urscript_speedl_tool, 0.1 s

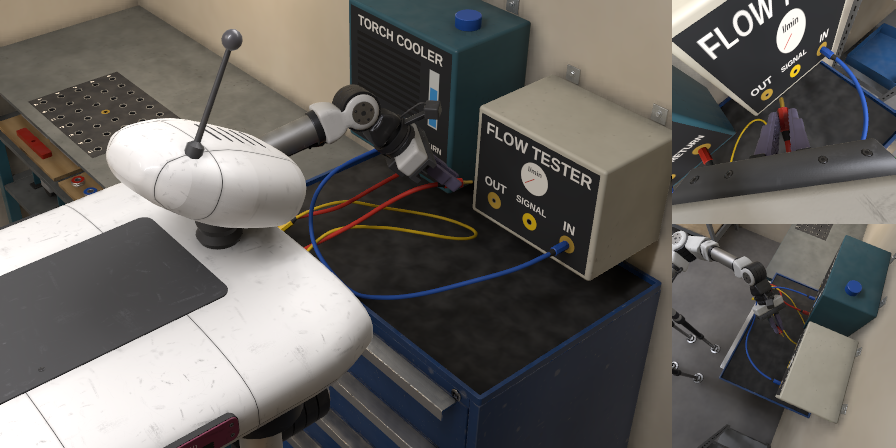R 180 966 1465, 73 68 8, 12 -1 -99, 14. Base. Camera 2143, -1 58 81, 100 2 0

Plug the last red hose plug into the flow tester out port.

speedl(in_tool([-0.056, 0.019, 0.090, 0.77, -0.03, -0.73]), a=5)
rq_move(255)
set_base([0.000, 0.000, 0.00])
